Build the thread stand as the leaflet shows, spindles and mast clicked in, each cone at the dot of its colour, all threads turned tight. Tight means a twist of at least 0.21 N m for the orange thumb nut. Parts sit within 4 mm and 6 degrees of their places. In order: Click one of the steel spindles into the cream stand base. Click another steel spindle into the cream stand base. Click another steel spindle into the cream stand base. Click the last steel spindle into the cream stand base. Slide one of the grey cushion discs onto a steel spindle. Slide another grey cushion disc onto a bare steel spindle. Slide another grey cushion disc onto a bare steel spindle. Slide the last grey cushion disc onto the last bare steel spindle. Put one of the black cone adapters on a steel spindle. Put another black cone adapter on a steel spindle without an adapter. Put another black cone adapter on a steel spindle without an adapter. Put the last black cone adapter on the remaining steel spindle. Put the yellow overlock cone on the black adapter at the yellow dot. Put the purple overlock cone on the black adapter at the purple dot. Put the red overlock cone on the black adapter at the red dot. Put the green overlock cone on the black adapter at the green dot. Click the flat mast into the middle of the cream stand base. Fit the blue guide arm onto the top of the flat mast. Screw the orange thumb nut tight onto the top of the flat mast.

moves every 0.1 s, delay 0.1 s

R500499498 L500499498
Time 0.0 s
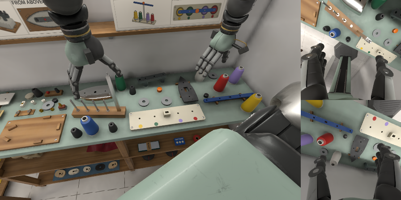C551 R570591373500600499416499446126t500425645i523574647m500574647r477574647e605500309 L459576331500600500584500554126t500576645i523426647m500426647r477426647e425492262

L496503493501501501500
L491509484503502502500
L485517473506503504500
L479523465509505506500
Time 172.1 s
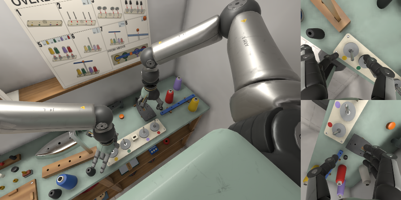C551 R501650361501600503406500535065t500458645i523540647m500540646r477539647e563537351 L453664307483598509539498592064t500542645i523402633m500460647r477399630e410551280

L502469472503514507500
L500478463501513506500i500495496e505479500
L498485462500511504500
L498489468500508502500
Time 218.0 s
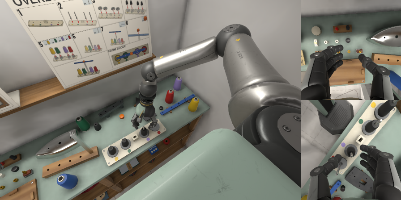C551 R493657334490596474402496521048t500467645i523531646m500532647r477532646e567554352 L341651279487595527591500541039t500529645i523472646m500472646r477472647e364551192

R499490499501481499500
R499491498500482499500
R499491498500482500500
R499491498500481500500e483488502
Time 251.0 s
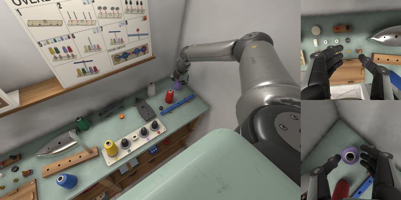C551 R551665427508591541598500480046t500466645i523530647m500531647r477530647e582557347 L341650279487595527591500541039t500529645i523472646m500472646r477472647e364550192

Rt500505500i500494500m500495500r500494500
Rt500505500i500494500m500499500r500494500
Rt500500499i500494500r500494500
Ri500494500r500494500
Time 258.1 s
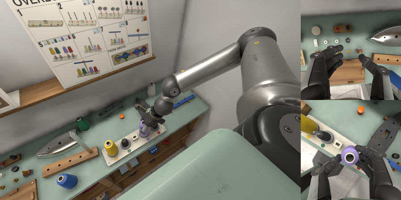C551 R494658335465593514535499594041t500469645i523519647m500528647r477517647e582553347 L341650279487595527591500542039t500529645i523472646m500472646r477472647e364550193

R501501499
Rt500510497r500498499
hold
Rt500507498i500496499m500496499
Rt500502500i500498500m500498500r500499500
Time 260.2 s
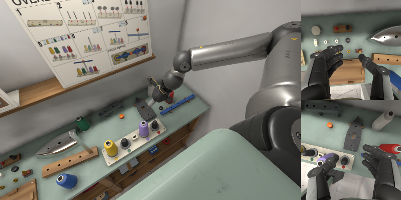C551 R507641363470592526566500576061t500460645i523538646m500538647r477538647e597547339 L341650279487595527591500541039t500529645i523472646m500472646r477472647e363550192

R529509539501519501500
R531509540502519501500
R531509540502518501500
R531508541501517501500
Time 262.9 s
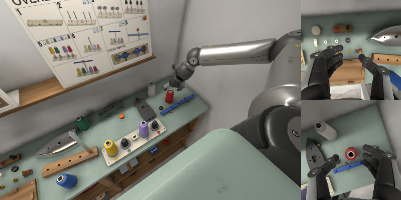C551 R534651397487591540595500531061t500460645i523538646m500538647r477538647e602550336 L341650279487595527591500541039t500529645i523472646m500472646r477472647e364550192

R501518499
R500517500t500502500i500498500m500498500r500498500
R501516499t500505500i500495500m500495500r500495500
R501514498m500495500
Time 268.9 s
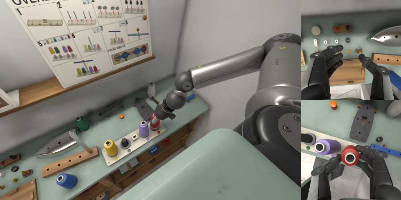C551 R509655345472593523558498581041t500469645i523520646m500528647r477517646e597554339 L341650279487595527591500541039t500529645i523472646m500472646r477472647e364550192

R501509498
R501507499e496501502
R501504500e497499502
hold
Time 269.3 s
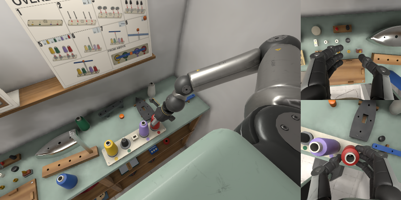C551 R509659345471593523558498581041t500469645i523520646m500528647r477517646e596556340 L341650279487595527591500542039t500529645i523472646m500472646r477472647e364550193

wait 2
Rt500505499i500498499m500497499r500498499
R501500499t500501500i500500501m500500501r500500501
Rt500499500i500501500m500501500r500501500
Rr500501500
Rt500499500i500501500m500501500r500501500
R501498500t500501500i500499500m500499500
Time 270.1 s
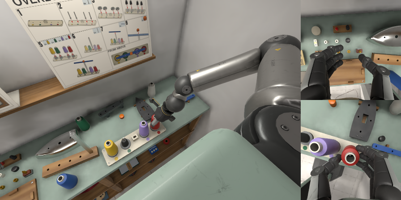C551 R509659345471593523558498581044t500468645i523521646m500530647r477518646e597556340 L341650279487595527591500541039t500529645i523472646m500472646r477472647e364550193

R501489500t500497500i500503500m500503500r500504500
R500477499t500492500i500510500m500506500r500509500
R497469499501499500500t500489500i500515500m500509500r500516500
R492466499502498501500t500492500i500513500r500516500
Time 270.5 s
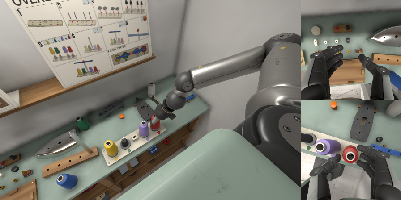C551 R509651345471593523557497582055t500462645i523530647m500535647r477526647e598553339 L341650279487595527591500541039t500529645i523472646m500472646r477472647e364550193

R479466498503497501500t500496500
R466468496503496501500t500499500i500504500m500501500e464480520
R455473496504495501500t500501500e449479526
R450478496505495502500
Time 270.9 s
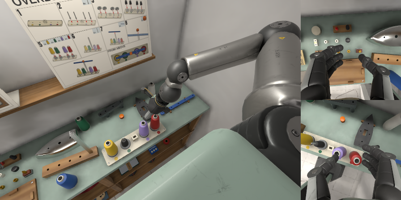C551 R498638344468591526554495584062t500459645i523537647m500538647r477537646e591548343 L341650279487595527591500542039t500529645i523472646m500472646r477472647e363550193

R449484496506495502500
R449487496507494502500t500501500
R449490495506494503500
R449493495506494504500
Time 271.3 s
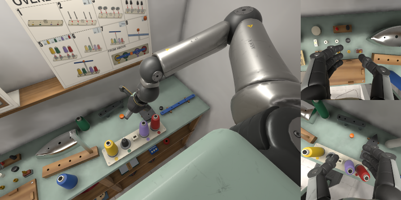C551 R476632343464588531547489588061t500459645i523538647m500538647r477537646e567542351 L341650279487595527591500541039t500529645i523472646m500472646r477472647e364550192

R448496496507493504500e450497503
R449499496507493504500e453499500
R449503496506493504500e455507499
R449507495506493504500
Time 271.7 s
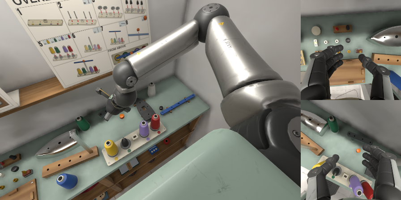C551 R453631341456583535539483591061t500460645i523538647m500538647r477537646e545541353 L341650279487595527591500542039t500529645i523472646m500472646r477472647e364550192

R450510496506494504500
R450512497506494504500
R451514498506494504500
R452518499505494504500
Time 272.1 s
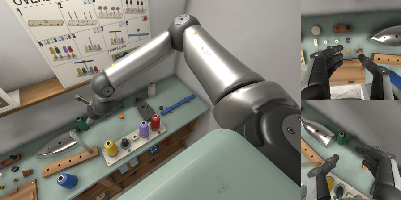C551 R430636339449577537531477592061t500460645i523538647m500538647r477537646e528547351 L341650279487595527591500542039t500529645i523472646m500472646r477472647e364550192

R455521502504494504500
R458523505504495504500
R466522509504496504500
R477520511503497503500
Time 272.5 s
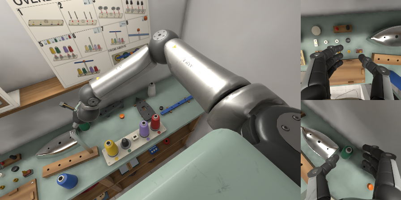C551 R410645340442573537525473593061t500460645i523538647m500538647r477537646e514555346 L341650279487595527591500542039t500529645i523472646m500472646r477472647e364550192

R489512509
R497506505
R502501503
hold
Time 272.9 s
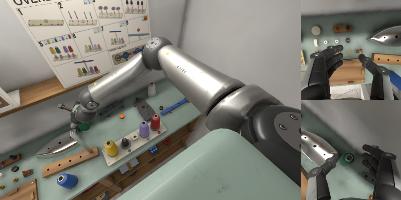C551 R405650343440571537524471593061t500460645i523538647m500538647r477537646e510559343 L341650279487595527591500542039t500529645i523472646m500472646r477472647e364550192

hold
hold
hold
R500507501495500497500
R500515503489500493500
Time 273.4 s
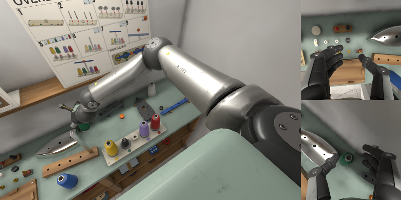C551 R405651344440571537524472593061t500460645i523538647m500538647r477537646e510559344 L341650279487595527591500542039t500529645i523472646m500472646r477472647e364550192

R500518503486500491500
R499518503486500491500t500502500i500498500m500498499r500498500
R500516502487500492500t500505500i500495500m500495499r500495500
R501514501489500493500m500495500
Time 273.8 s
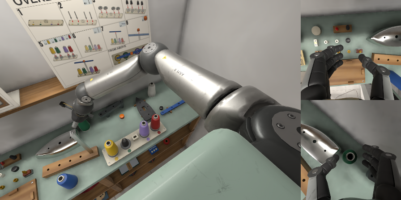C551 R404659345450584521521488597059t500460645i523537647m500537647r477537646e507562341 L341650279487595527591500542039t500529645i523472646m500472646r477472647e364550192

R501513500490500494500t500505500i500495500m500495500r500495500
R501512501492500495500t500505500i500495500m500495500r500495500
R501507500495499497500t500505500i500495500m500495500r500495500
Rt500505500i500495500m500495500r500495500
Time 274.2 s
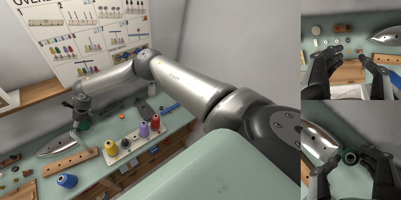C551 R404665345458590509521500598048t500466645i523531647m500531646r477531646e503565338 L341650279487595527591500542039t500529645i523472646m500472646r477472647e364550192

R502498500500500500500t500505500i500495500m500495500r500495500
R502498499t500501500i500495500m500500501r500495500
Ri500495500m500501500r500495500
Ri500495500r500495500
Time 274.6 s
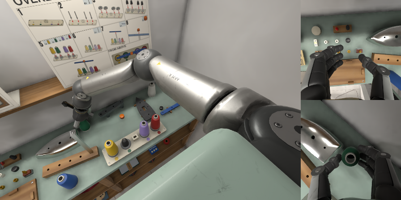C551 R404665345458590508520500598044t500468645i523525647m500530647r477525646e502565338 L341650279487595527591500541039t500529645i523472646m500472646r477472647e364550192

Ri500495500m500499499r500495500
R501499500i500495500r500495500
Ri500495500r500501500
Ri500495500r500501500
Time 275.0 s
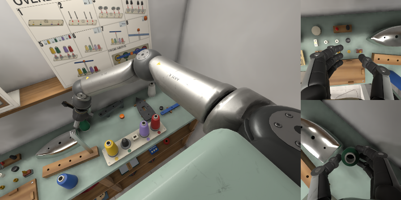C551 R404665345458590509520500598044t500468645i523520647m500529646r477521647e502566338 L341650279487595527591500542039t500529645i523472646m500472646r477472647e364550192

Rt500503499i500499499r500498499
Rt500507499i500498499m500497500r500496500
hold
Rt500506499m500498500
Rt500506499i500497499m500498500r500497499
Rt500507498m500497499r500496498
hold
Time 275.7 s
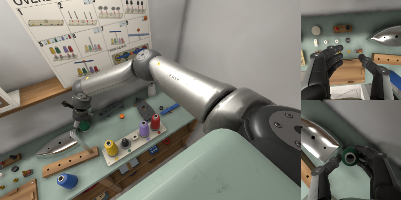C551 R404665345458591509520500598042t500469645i523519647m500529647r477520647e502565338 L341650279487595527591500541039t500529645i523472646m500472646r477472647e364550192

Ri500496499
R502498499501500500500r500496499
R502495499505500503500
R502490499509500506500
R503486498512500508500
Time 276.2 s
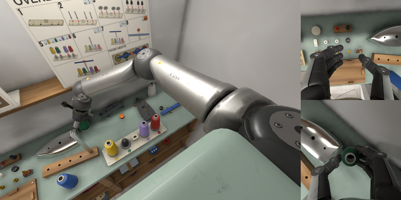C551 R404664345456589513520496598042t500469645i523519647m500529646r477520646e503565338 L341650279487595527591500541039t500529645i523472646m500472646r477472647e365550192

R504483497513500509500
R504481495512500509500t500508499
R504479495512500508500t500509498i500495498m500496499r500495498
R505480495511500507500t500510498m500495499
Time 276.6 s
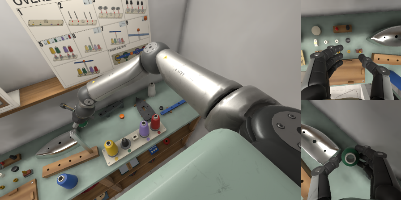C551 R405657344445579528522481596042t500469645i523519647m500529646r477520646e508562342 L341650279487595527591500541039t500529645i523472646m500472646r477472647e364550192

R506482494509500506500
R515486493r500494499
R526490492499499499500
R538489492495498497500
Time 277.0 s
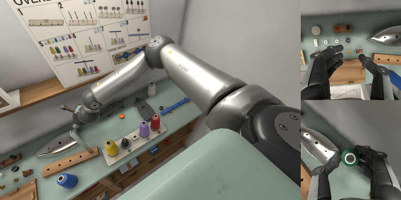C551 R411649341441573535523473594041t500469645i523519646m500528646r477520647e514557346 L341650279487595527591500541039t500529645i523472646m500472646r477472647e365550192

R547486491492498495500
R552484490491497494500
R550483489491497493500
R549482489490497492500
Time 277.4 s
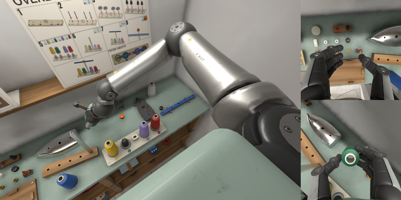C551 R429644337445579526518481597041t500469645i523519646m500528646r477520647e526551350 L341650279487595527591500541039t500529645i523472646m500472646r477472647e364550192

R548480488490497492500
R549480486491497492500
R548482482492497493500
R546488476494497494500
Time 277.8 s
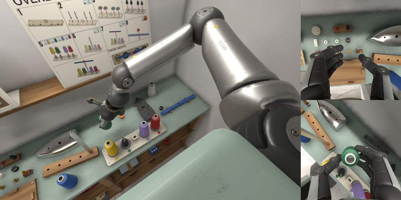C551 R449636332453587513512492599041t500469645i523519646m500528646r477520647e543543353 L341650279487595527591500541039t500529645i523472646m500472646r477472647e364550192

R544494472496498495500
R536501474
R527506478499500499500e511503500
R515506486e504502500
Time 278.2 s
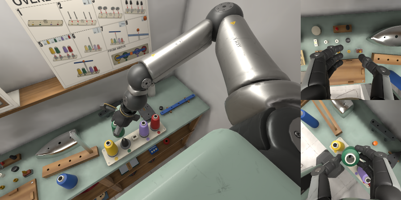C551 R466635321457590508509496599041t500469645i523519646m500528646r477520647e554540353 L341650279487595527591500542039t500529645i523472646m500472646r477472647e364550192

R507504494
hold
R502500499
hold
hold
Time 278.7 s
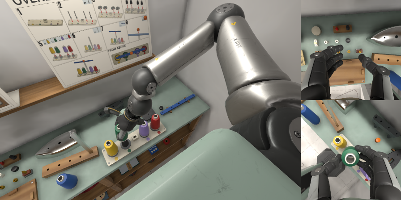C551 R469636318458590507510496599041t500469645i523519646m500528646r477520647e555541353 L341650279487595527591500541039t500529645i523472646m500472646r477472647e364550192

hold
hold
R502503501498500499500
R502507501497500498500
R502509501
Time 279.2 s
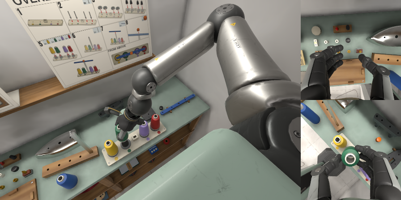C551 R469638319459591506510498600041t500469645i523519646m500528646r477520647e556541353 L341650279487595527591500542039t500529645i523472646m500472646r477472647e364550192

R502509501
R502510500
R502511499
R501513499500500500500
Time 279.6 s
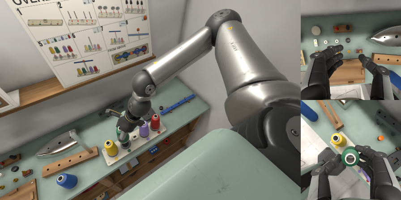C551 R469642319460591505509499600041t500469645i523519646m500528646r477520647e555544353 L341650279487595527591500541039t500529645i523472646m500472646r477472647e364550192

R501516499
R502518500
R502518500
R502517500
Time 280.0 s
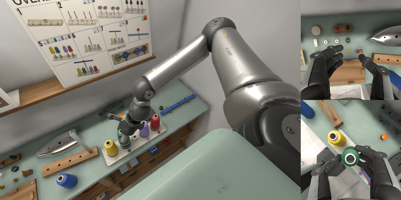C551 R469649319460591505509499600041t500469645i523519646m500528646r477520647e555549354 L341650279487595527591500542039t500529645i523472646m500472646r477472647e364550192

R501516499
R501513499
R501510499
R502509499
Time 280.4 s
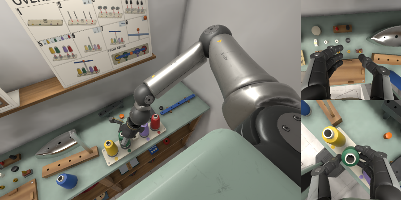C551 R469656319460591505510499600041t500469645i523519646m500528646r477520647e554555354 L341650279487595527591500541039t500529645i523472646m500472646r477472647e364550192

R501507500e497502500
R501503500i500496499r500493497
hold
hold
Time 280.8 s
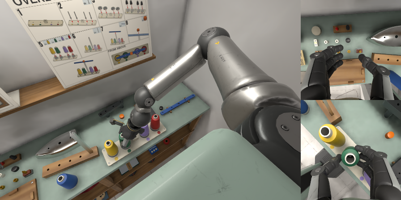C551 R469659319459591505510499600042t500469645i523519647m500529646r477520646e553556354 L341650279487595527591500542039t500529645i523472646m500472646r477472647e364550192

hold
Rt500507499i500497500m500497500r500495499
Rt500502500i500499500m500499500r500498500
Rt500499500i500500499m500501500r500501500
Ri500501500
Rt500499500i500501500m500501500r500502500
R501497499i500501500m500501500
R501489499t500497500i500503500m500503500r500503500
R501479499t500500499i500501500m500498500
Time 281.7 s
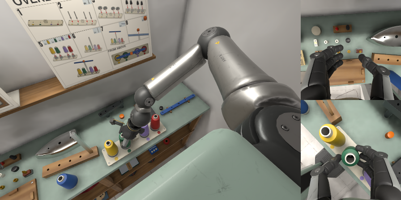C551 R469657318459591505509499600046t500467645i523521646m500530646r477522646e553555353 L341650279487595527591500541039t500529645i523472646m500472646r477472647e364550192

R499472499500499499500t500501500m500495500
R495468497500497498500t500501500m500495500
R486464494501494495500m500495500
R478462491502492492500t500503500i500501500m500499500r500499500
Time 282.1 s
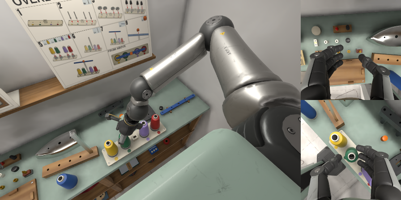C551 R467646318461592504506499600041t500467645i523522646m500526646r477524646e552548354 L341650279487595527591500542039t500529645i523472646m500472646r477472647e364550192

R471459490503490491500t500507499i500499500m500499500r500497500e448458490
R468459489504488490500t500503500i500502500m500499500r500500501e447459485
R468460492505487489500t500504500i500502500r500501500e450463481
R468461494505487489500t500502500i500501500r500500499e454466478
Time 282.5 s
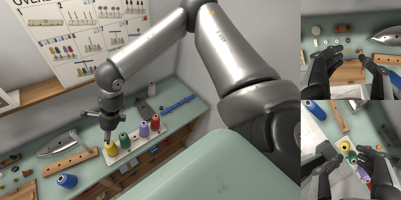C551 R455629314474597503490494599036t500471645i523522646m500525646r477523647e533532350 L341650279487595527591500542039t500529645i523472646m500472646r477472647e364550192

R467464496505488490500t500506499i500498500m500497500r500497499
R464467496505488491500t500502500i500501500m500499500r500501500
R460477492506489491500t500502500i500499500m500499500r500500501
R456486487506489492500t500500501i500502500m500501500r500502500e446483457
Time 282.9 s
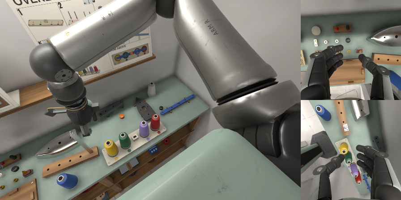C551 R440614312488599507470489595030t500475644i523523647m500523646r477522646e514519339 L341650279487595527591500542039t500529645i523472646m500472646r477472647e364550192

R463496486504492495500r500501500e456486459
R472501488503495497500
R487503493502498499500
R496502497
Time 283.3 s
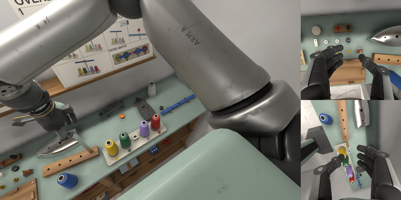C551 R426613306495599512460487591031t500475645i523524647m500524646r477524646e496513323 L342650279487595527591500542039t500529645i523472646m500472646r477472647e365550193

hold
hold
hold
hold
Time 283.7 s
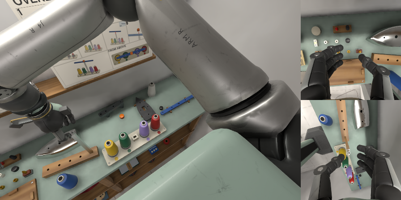C551 R425614306495599512460487591031t500475645i523524647m500524646r477524646e493514321 L341650279487595527591500541039t500529645i523472646m500472646r477472647e364550193

hold
hold
hold
hold
hold
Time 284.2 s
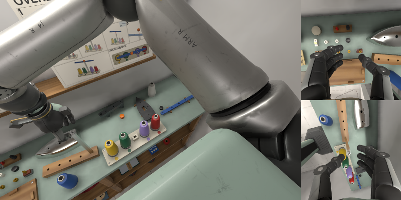C551 R425614306495599512460487591031t500475645i523524647m500524646r477524646e493514322 L341650279487595527591500542039t500529645i523472646m500472646r477472647e364550193

hold
R502500499
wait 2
R502499500
hold
R502502500
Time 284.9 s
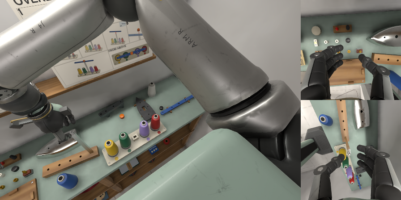C551 R425614306495599512460487591031t500475645i523524647m500524646r477524646e493514322 L341650279487595527591500542039t500529645i523472646m500472646r477472647e364550193

R503509500
R503514500499499500500
R503516500
R503515500
